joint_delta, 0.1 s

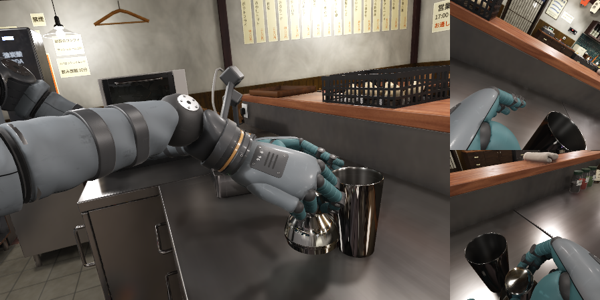R joints 73 26 -80 82 -150 60 -64, 633 -45 125, 36 50 -78, 81 -58 0, 36, tips 15 20 124, 24 72 125, 7 71 125, -10 40 60, -21 40 54. L joints 44 19 -37 69 21 -27 92, 680 66 121, 50 -76 -41, -84 -55 0, 96, tips 15 12 123, 21 -102 125, 4 -107 125, -13 -107 121, -29 -104 102. Torso joints 727. Camera 533 -424 316, -4 96 -26, 99 0 -12

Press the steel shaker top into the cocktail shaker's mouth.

R557521522531575533446485t502523494i499489498m500489497r500501497l500501498 L500500500499500500500500i500497499m500500500r500500500l500500500
